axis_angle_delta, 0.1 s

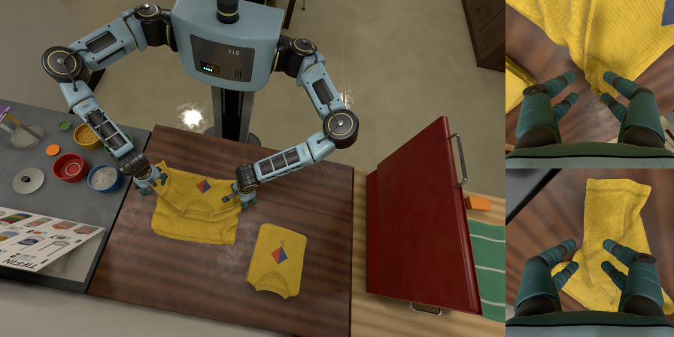R 474 -192 860, 0 0 -100, -84 54 0, 36, tips 19 -26 131, 19 26 131, -19 26 131, -19 -26 131. L 448 155 861, 0 0 -100, -73 -68 0, 36, tips 18 26 131, 19 -26 131, -19 -26 131, -19 25 131. Base. Camera 711 149 1783, -39 2 -92, -19 98 10

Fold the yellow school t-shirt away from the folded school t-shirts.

right position: 1.8 2.8 -1.2; rotation: 0.00 0.02 1.00 4.5; gripper: 3.6; thumb: 0.0 0.0 0.0; index: 0.0 0.0 0.0; middle: 0.0 0.0 0.0; ring: 0.0 -0.1 0.0
left position: 2.2 -2.6 -0.9; rotation: 0.00 0.03 -1.00 2.5; gripper: 3.6; thumb: 0.0 0.0 0.0; index: 0.0 0.0 0.0; middle: 0.0 0.0 0.0; ring: 0.0 0.0 0.0
